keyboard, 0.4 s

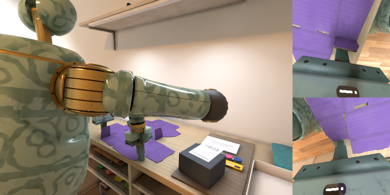R -25 380 570, 9 99 -10, 74 0 67, 0. L -244 382 807, 0 100 1, -73 0 -68, 0. Base. Camera 394, 0 21 98, 100 1 0

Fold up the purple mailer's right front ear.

R> a10 r11 w11 L> d6 s7
